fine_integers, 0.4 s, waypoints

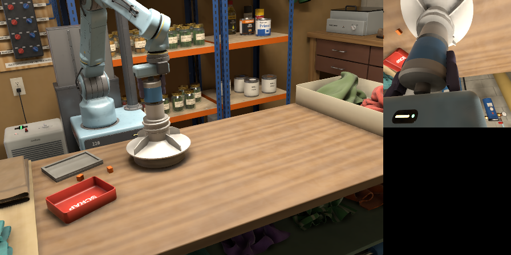R 552 129 224, 1 0 -100, 0 100 0, 57. Base. Camera 1591 -223 521, -86 37 -37, 42 91 -6
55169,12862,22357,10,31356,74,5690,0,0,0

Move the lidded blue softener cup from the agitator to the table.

55135,12923,22661,7,31365,60,4600,1,20,1
